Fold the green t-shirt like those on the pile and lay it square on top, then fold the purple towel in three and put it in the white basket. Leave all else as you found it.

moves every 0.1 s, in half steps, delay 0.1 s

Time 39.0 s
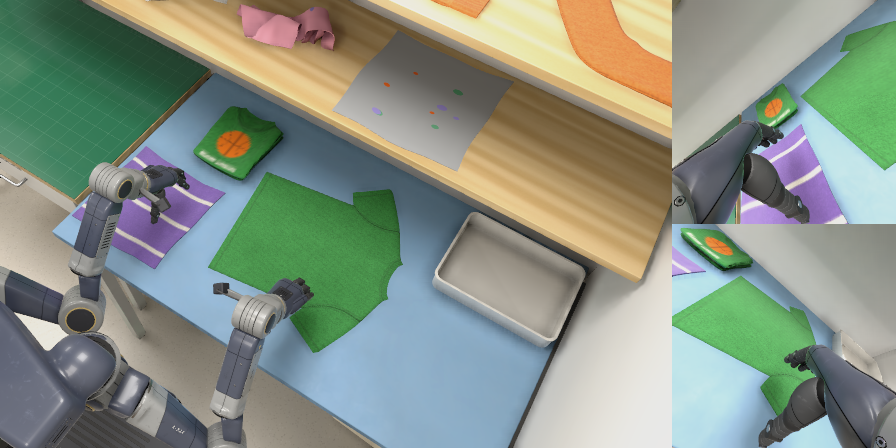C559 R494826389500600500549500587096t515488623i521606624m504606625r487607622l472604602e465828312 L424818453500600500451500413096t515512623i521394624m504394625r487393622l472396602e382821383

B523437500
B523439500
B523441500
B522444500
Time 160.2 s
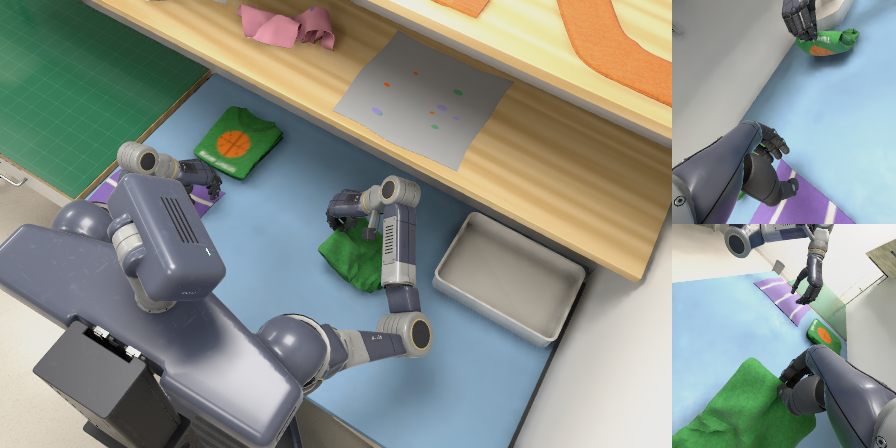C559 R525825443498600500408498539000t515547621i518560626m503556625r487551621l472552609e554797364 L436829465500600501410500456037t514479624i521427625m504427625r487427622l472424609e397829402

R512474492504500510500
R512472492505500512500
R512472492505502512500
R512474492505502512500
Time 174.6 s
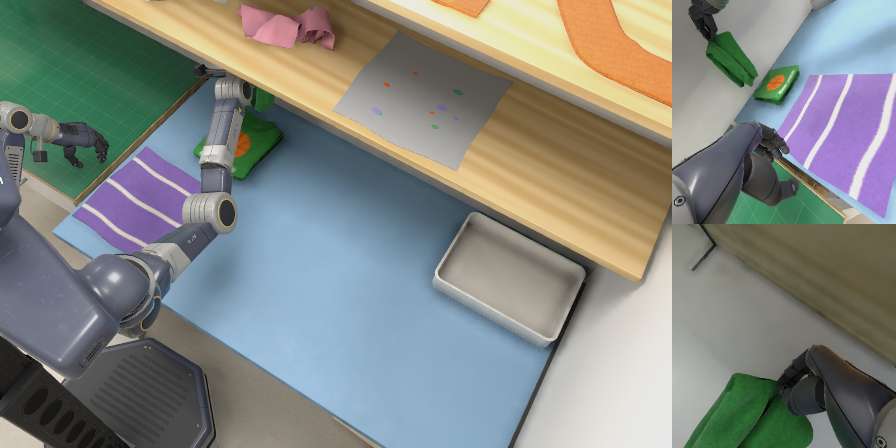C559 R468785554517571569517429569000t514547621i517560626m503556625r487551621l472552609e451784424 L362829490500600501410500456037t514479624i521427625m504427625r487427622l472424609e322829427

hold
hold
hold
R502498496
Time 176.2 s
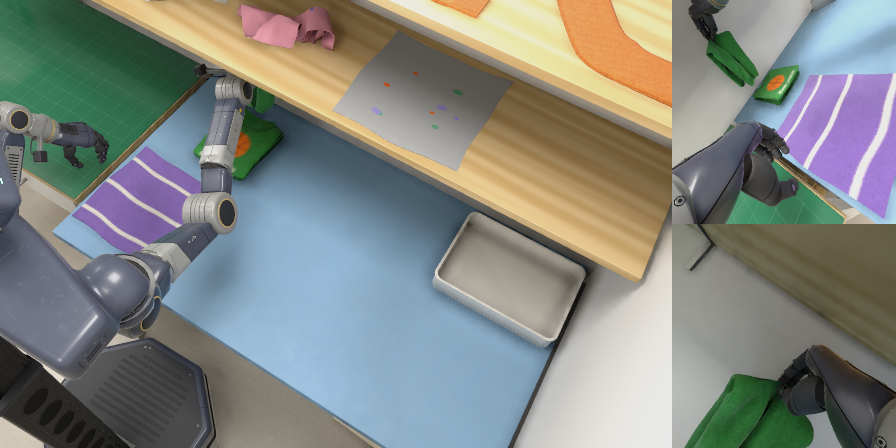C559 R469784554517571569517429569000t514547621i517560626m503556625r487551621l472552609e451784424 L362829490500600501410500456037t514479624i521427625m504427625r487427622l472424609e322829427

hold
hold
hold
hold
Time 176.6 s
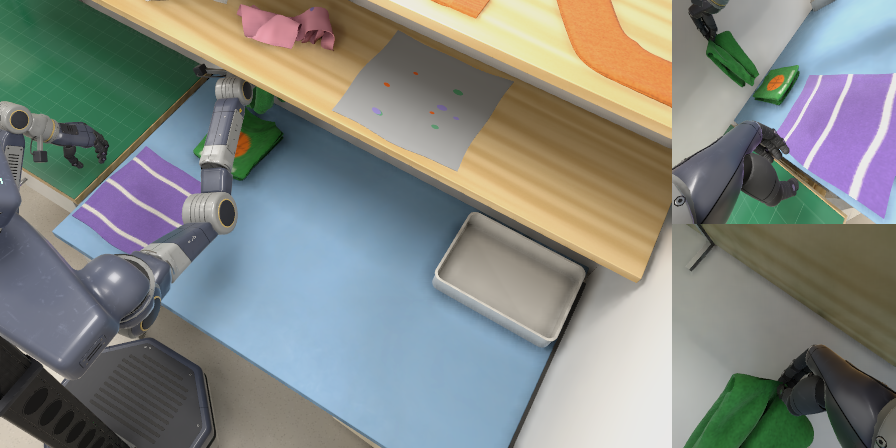C559 R469784554517571569517429569000t514547621i517560626m503556625r487551621l472552609e451784424 L362829490500600501410500456037t514479624i521427625m504427625r487427622l472424609e322829427

hold
hold
hold
hold
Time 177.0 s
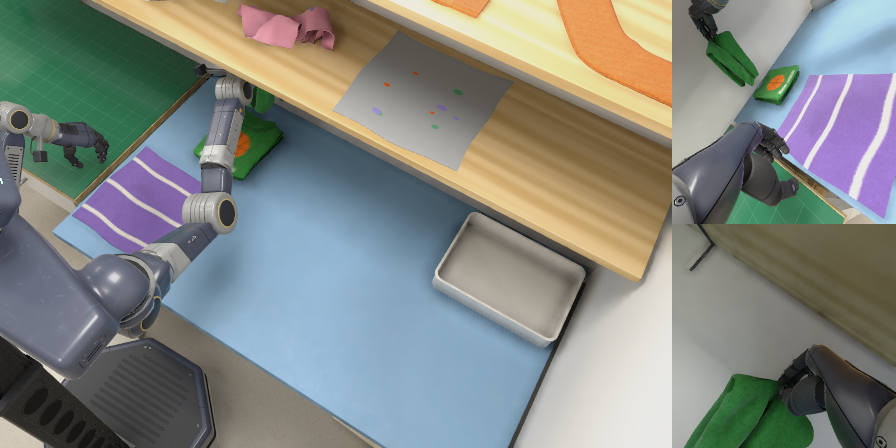C559 R469784554517571569517429569000t514547621i517560626m503556625r487551621l472552609e451784424 L362829490500600501410500456037t514479624i521427625m504427625r487427622l472424609e322829427

hold
hold
hold
hold
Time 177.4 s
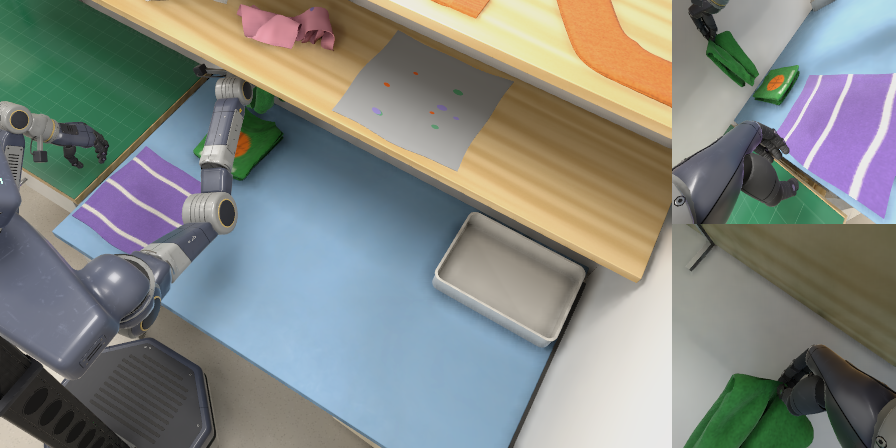C559 R469784554517571569517429569000t514547621i517560626m503556625r487551621l472552609e451784424 L362829490500600501410500456037t514479624i521427625m504427625r487427622l472424609e322829427

hold
hold
hold
hold
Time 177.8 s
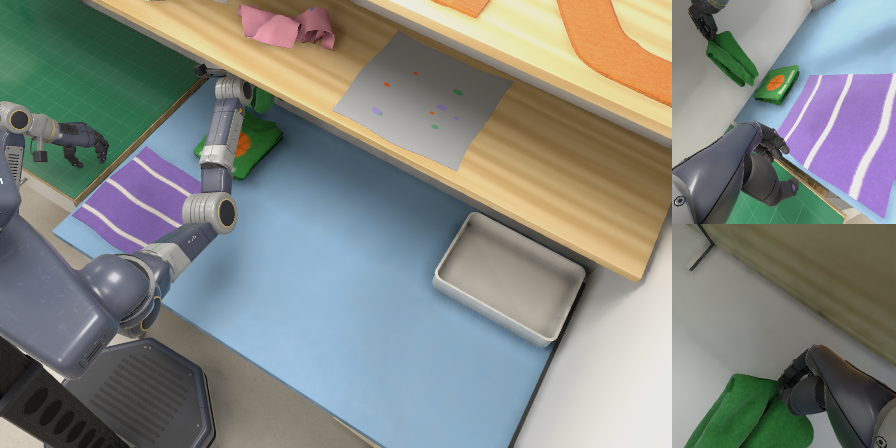C559 R469784554517571569517429569000t514547621i517560626m503556625r487551621l472552609e451784424 L362829490500600501410500456037t514479624i521427625m504427625r487427622l472424609e322829427

hold
hold
R500500500501504499500
R500504503503506497500
R500506503504508499500
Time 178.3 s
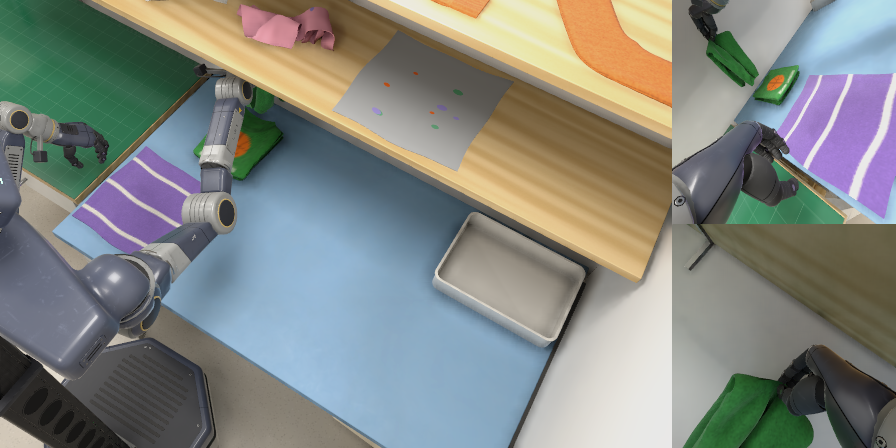C559 R469785554518570569518429568000t514547621i517560626m503556625r487551621l472552609e450784425 L362829490500600501410500456037t514479624i521427625m504427625r487427622l472424609e322829427

R503506503504508499500
R500508503504508499500
R499508501504510499500
R497510500504510499500
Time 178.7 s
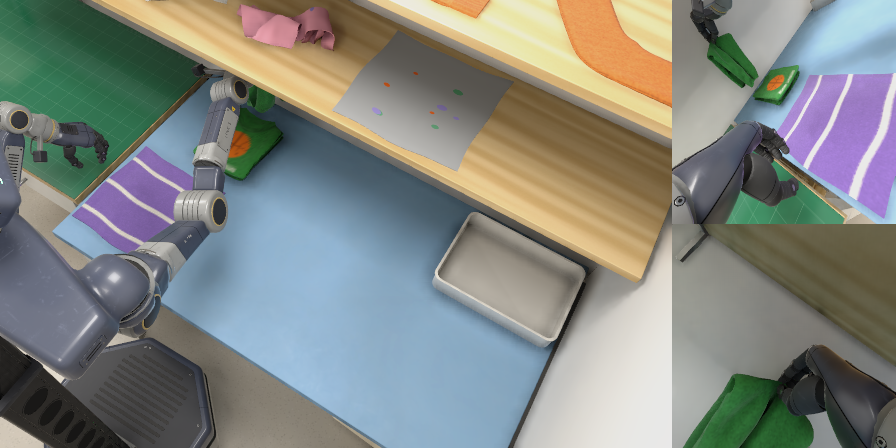C559 R469786556523568570521427565000t514547621i517560626m503556625r487551621l472552609e445784426 L362829490500600501410500456037t514479624i521427625m504427625r487427622l472424609e322829427

R499510499504508499500
R500512497503506497500
R500512494501504499500
R498514491501504499500
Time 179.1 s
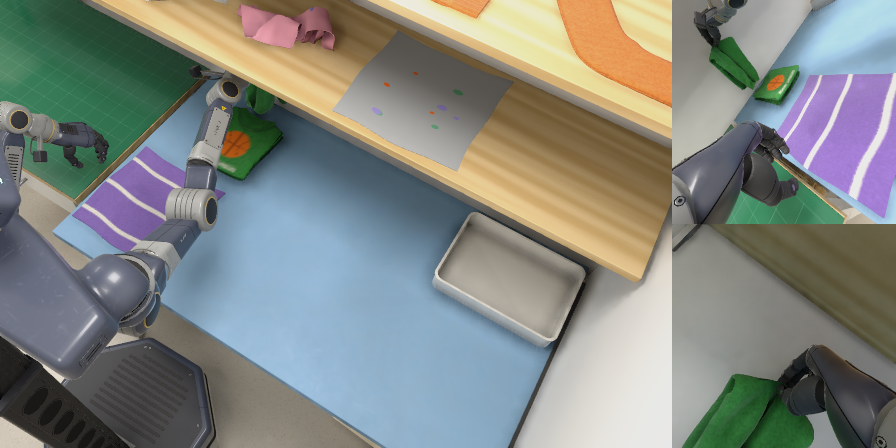C559 R469790557527566570524425562000t514547621i517560626m503556625r487551621l472552609e441785427 L362829490500600501410500456037t514479624i521427625m504427625r487427622l472424609e322829427

R496516487
R494518484500502500500
R494520481
R491520478
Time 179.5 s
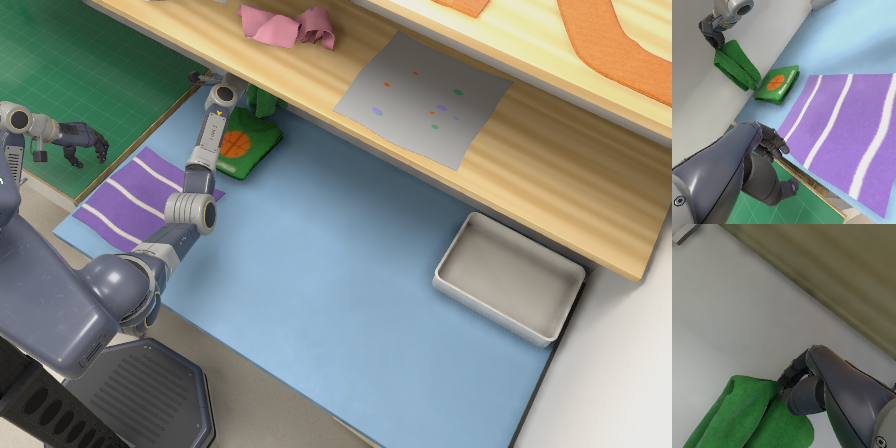C559 R468794556529566569525425561000t514547621i517560626m503556625r487551621l472552609e440788426 L362829490500600501410500456037t514479624i521427625m504427625r487427622l472424609e322829427

R493522477
R491522478
R491522478
R490520477
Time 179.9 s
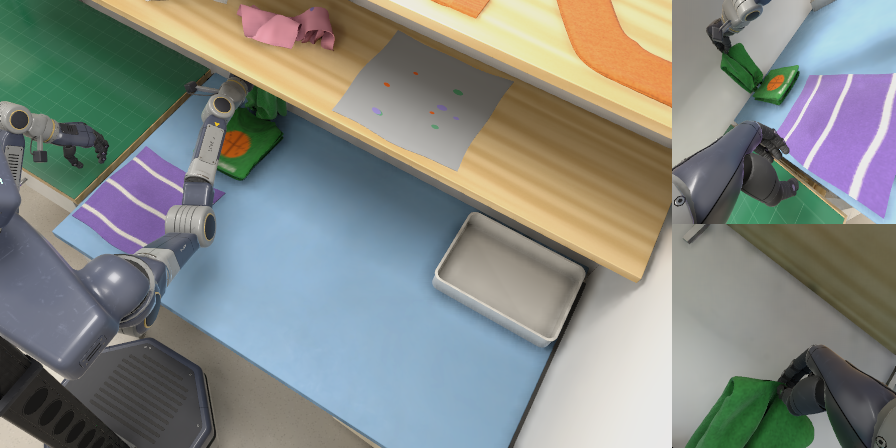C559 R466799552529566569525425561000t514547621i517560626m503556625r487551621l472552609e439795422 L362829490500600501410500456037t514479624i521427625m504427625r487427622l472424609e322829427

R490520477
R488520478
R488520478499502501500
R488520475
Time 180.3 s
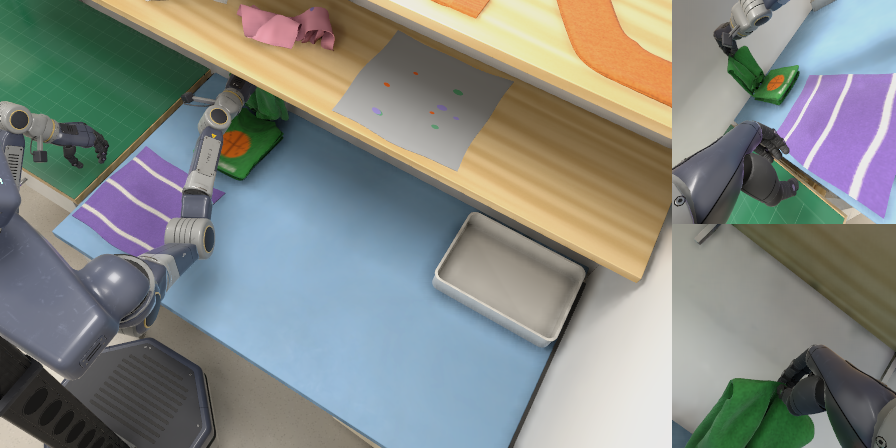C559 R464804548529566569525425561000t514547621i517560626m503556625r487551621l472552609e439802418 L362829490500600501410500456037t514479624i521427625m504427625r487427622l472424609e322829427

R488520475
R490520477
R488518478
R488520478499500501500
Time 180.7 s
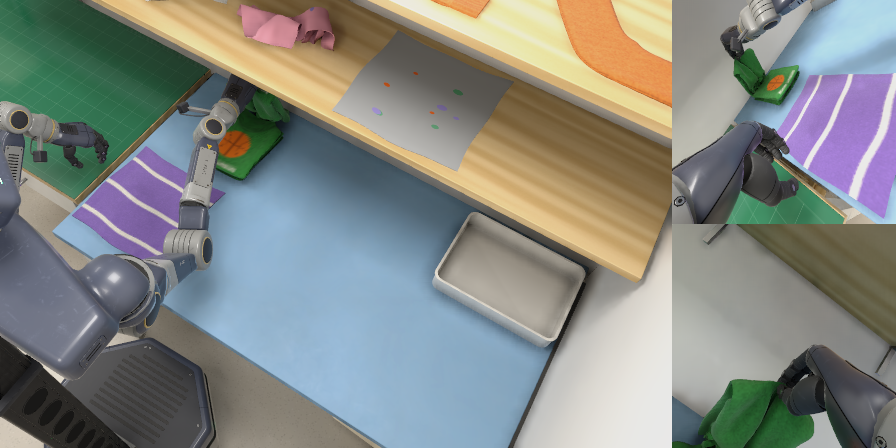C559 R461809543529567569526425561000t514547621i517560626m503556625r487551621l472552609e437807414 L362829490500600501410500456037t514479624i521427625m504427625r487427622l472424609e322829427

R490520477
R490518477
R490518477
R488516478
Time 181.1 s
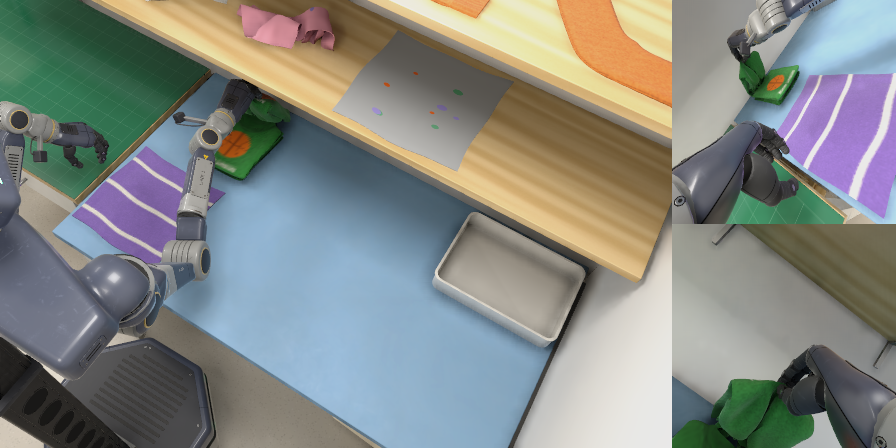C559 R459814538529567568526426562000t514547621i517560626m503556625r487551621l472552609e436811409 L362829490500600501410500456037t514479624i521427625m504427625r487427622l472424609e322829427

R490516480499500501500
R491516481
R491514481
R491514481
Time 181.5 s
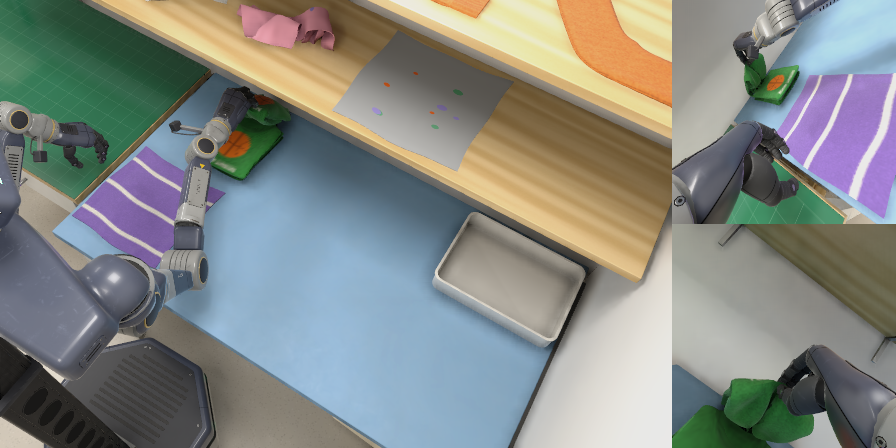C559 R456818534529568568526426562000t514547621i517560626m503556625r487551621l472552609e435815405 L362829490500600501410500456037t514479624i521427625m504427625r487427622l472424609e322829427

R492514483
R492514483
R492510483
R492508485
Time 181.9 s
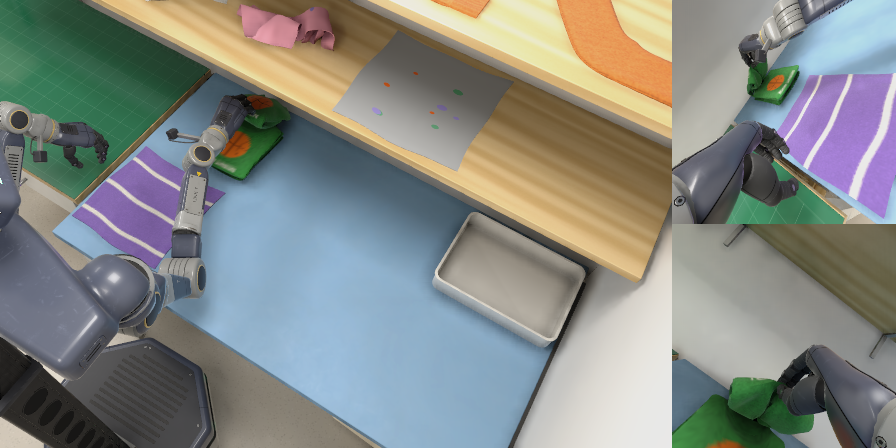C559 R454821531529568568526427562000t514547621i517560626m503556625r487551621l472552609e434818402 L362829490500600501410500456037t514479624i521427625m504427625r487427622l472424609e322829427

R495508488497500500500
R498504491
R499500496500500500500
hold
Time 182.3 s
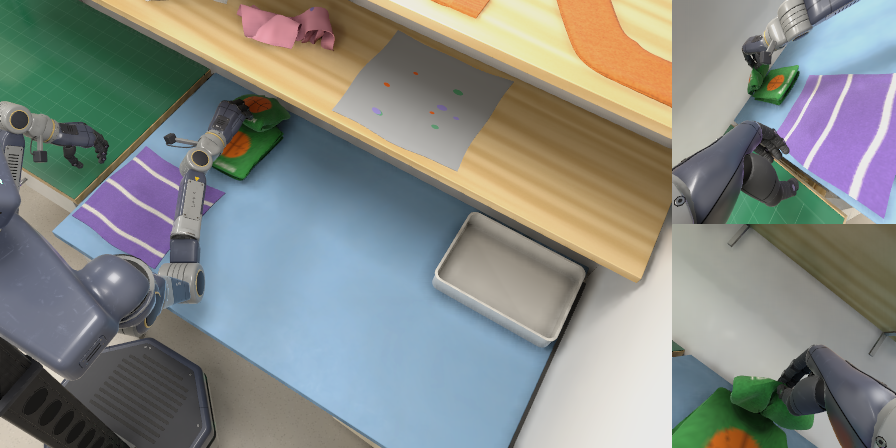C559 R453823529529569567526427563000t514547621i517560626m503556625r487551621l472552609e434819400 L362829490500600501410500456037t514479624i521427625m504427625r487427622l472424609e322829427

hold
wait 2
R499500493
R498504489
R495506486
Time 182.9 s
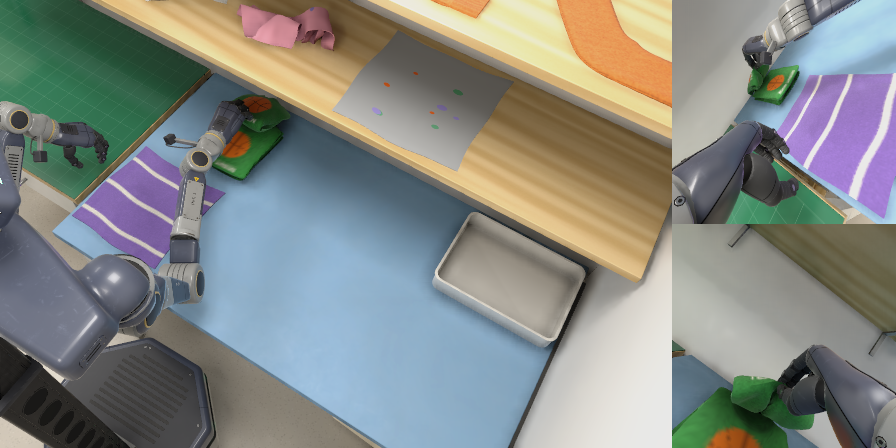C559 R453824529529568567526427563000t514547621i517560626m503556625r487551621l472552609e433819400 L362829490500600501410500456037t514479624i521427625m504427625r487427622l472424609e322829427

R494508484
R492508485499500501500
R492510485
R492510483
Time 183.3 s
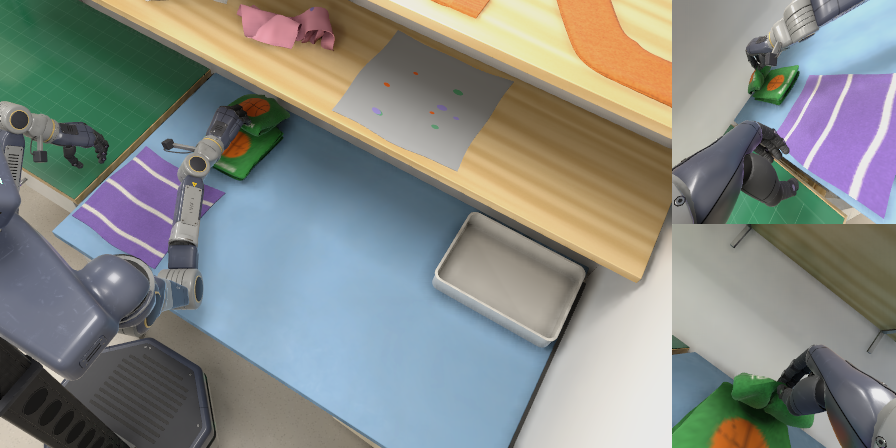C559 R452825526528569567527427564000t514547621i517560626m503556625r487551621l472552609e433821397 L362829490500600501410500456037t514479624i521427625m504427625r487427622l472424609e322829427

R492510480499500501500
R490510480
R490512480499500501500
R491510481
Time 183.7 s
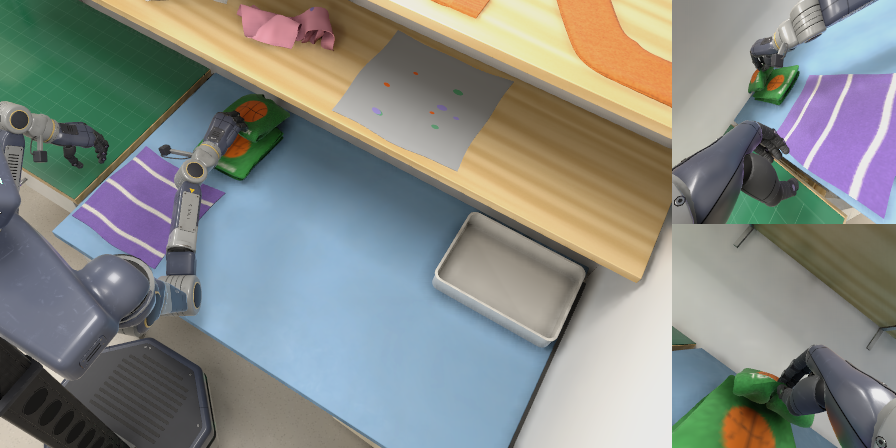C559 R450828522528570566527428564000t514547621i517560626m503556625r487551621l472552609e432823393 L362829490500600501410500456037t514479624i521427625m504427625r487427622l472424609e322829427

R491512481499500501500
R490510480
R491512478497500500500
R492510480
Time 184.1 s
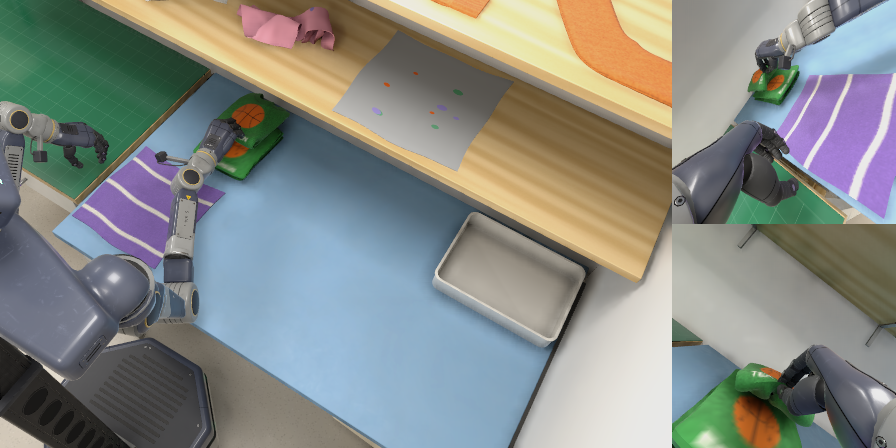C559 R447831518527571565528429565000t514547621i517560626m503556625r487551621l472552609e431825390 L362829490500600501410500456037t514479624i521427625m504427625r487427622l472424609e322829427

R492510480499500501500
R491510481497500503500
R491510481
R491510481499500501500
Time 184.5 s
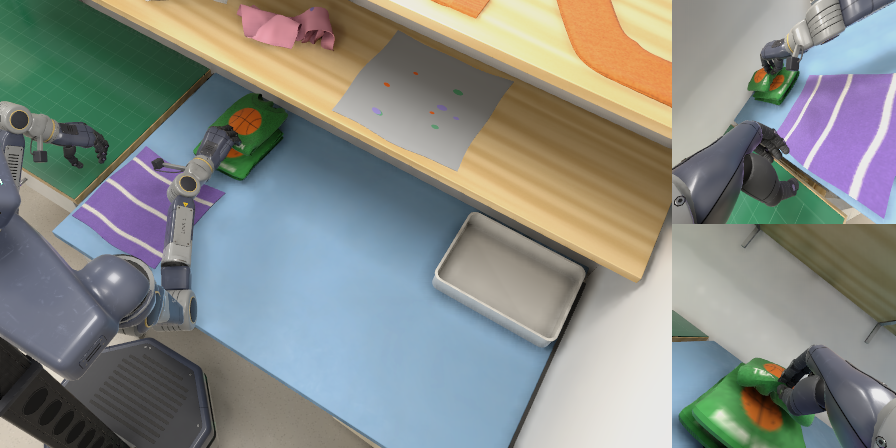C559 R445834514527572564528431567000t514547621i517560626m503556625r487551621l472552609e430826386 L362829490500600501410500456037t514479624i521427625m504427625r487427622l472424609e322829427

R491506484499500501500
R492506485
R495506486497500500500
R495506488
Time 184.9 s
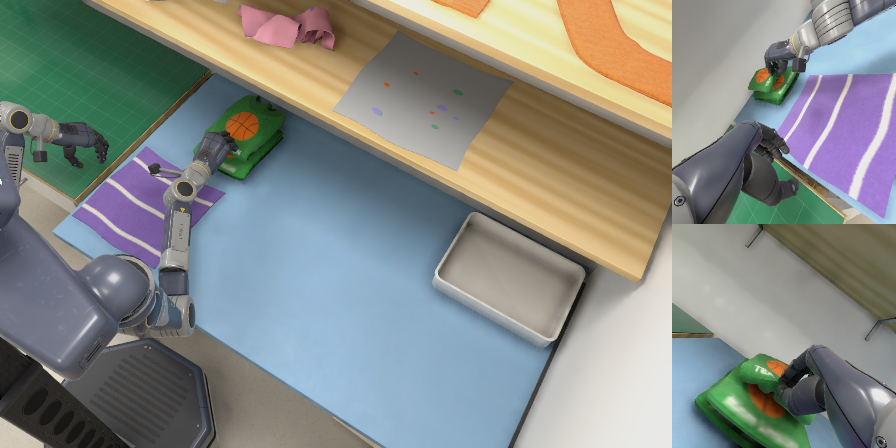C559 R443836511526573563528432567000t515547621i517560626m503556625r487551621l472552609e429828383 L362829490500600501410500456037t514479624i521427625m504427625r487427622l472424609e322829427

R495504488499502501500
hold
hold
hold
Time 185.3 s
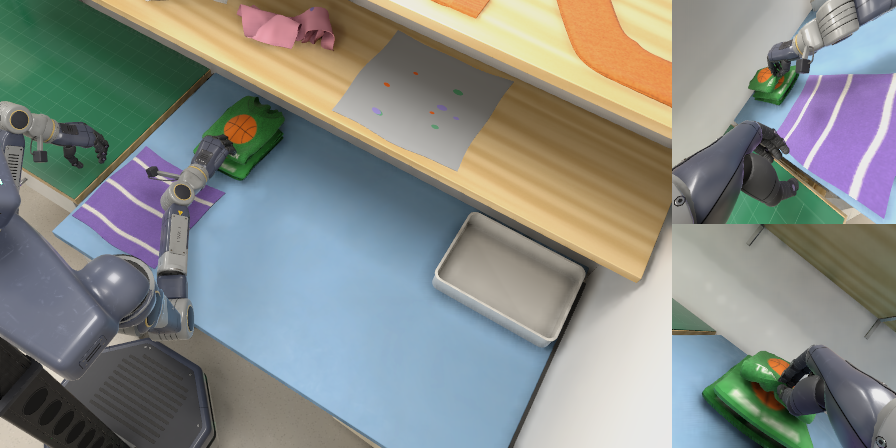C559 R442837509526574562529433568000t515547621i517560626m503556625r487551621l472552609e429828382 L362829490500600501410500456037t514479624i521427625m504427625r487427622l472424609e322829427

hold
R499500496500498500500
R496502493
R496502490
R496500490499500501500
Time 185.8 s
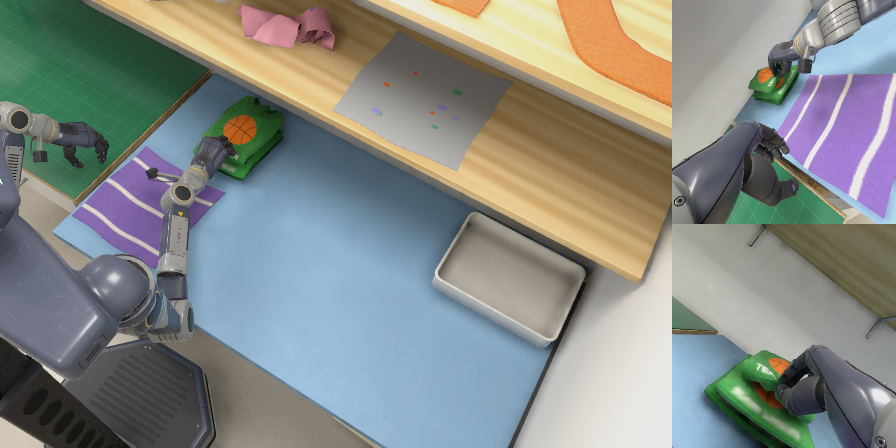C559 R442838509525574562529433569000t515547621i517560626m503556625r487551621l472552609e429828381 L362829490500600501410500456037t514479624i521427625m504427625r487427622l472424609e322829427

R496502490497498500500
R496504490497498500500
R495502488
R495502488499498501500
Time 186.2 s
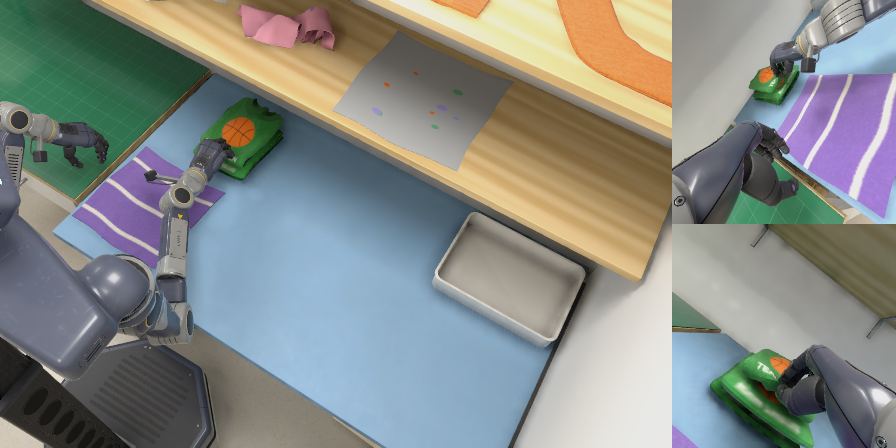C559 R441838507525575561528434570000t515547621i517560626m503556625r487551621l472552609e429829380 L362829490500600501410500456037t514479624i521427625m504427625r487427622l472424609e322829427

R493502490
R495502488
R495502488499498501500
R496502490
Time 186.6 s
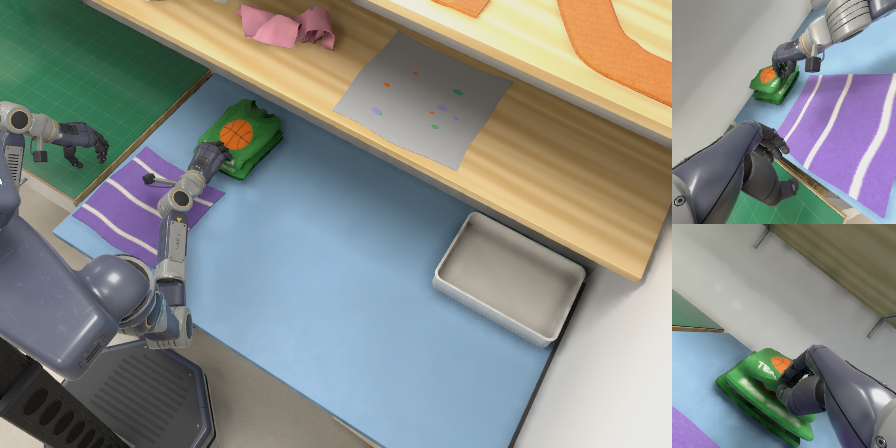C559 R440839505524576561527435571000t515547621i517560626m503556625r487551621l472552609e428829378 L362829490500600501410500456037t514479624i521427625m504427625r487427622l472424609e322829427

R498502491
R496502493
hold
hold
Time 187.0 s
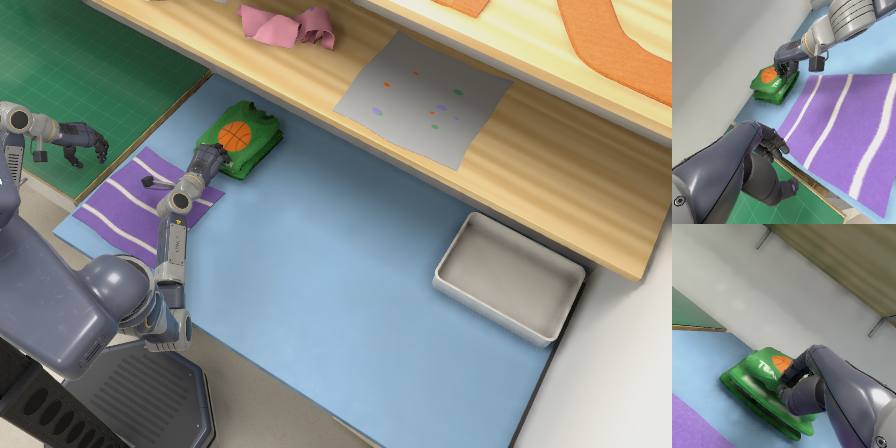C559 R439840504523576561527435571000t515547621i517560626m503556625r487551621l472552609e428830376 L362829490500600501410500456037t514479624i521427625m504427625r487427622l472424609e322829427

hold
R500498497499500501500t504522488i502478491m502491496r500501500l500501500
Rt503509496i502486495m501496498r500504500l500504500
R500498497t501486503i503502499m501508500r500514501l500513501
Rt501477504i504510500m500513500r500517501l500516500
